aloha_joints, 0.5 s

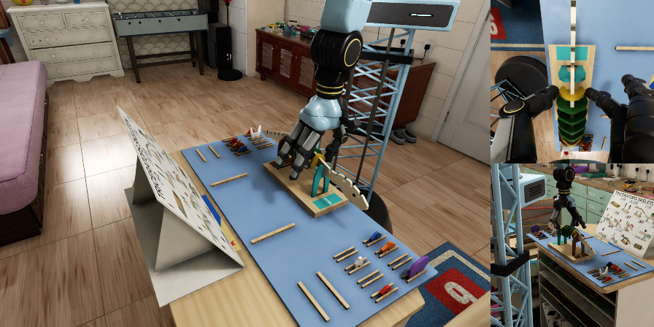R joints -5 51 -6 120 25 9 13, 588 -3 921, 0 -1 -100, 80 -60 1, 46, tips 0 -36 176, 30 95 176, 0 34 178, -30 103 173. Torso joints 728. Base. Camera 1263 129 1348, -74 -38 -56, -46 89 -1
[-0.083, 0.897, -0.097, 2.098, 0.442, 0.160, 0.227, 0.30, 0.000, -0.036, 0.176, 0.030, 0.095, 0.176, 0.000, 0.034, 0.178, -0.030, 0.103, 0.173, 0.728, 0.000, 0.000, 0.000]

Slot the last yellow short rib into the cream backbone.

[-0.083, 0.898, -0.097, 2.097, 0.442, 0.160, 0.227, 0.38, 0.000, -0.041, 0.176, 0.030, 0.114, 0.166, 0.000, 0.039, 0.178, -0.030, 0.117, 0.164, 0.728, 0.000, 0.000, 0.000]
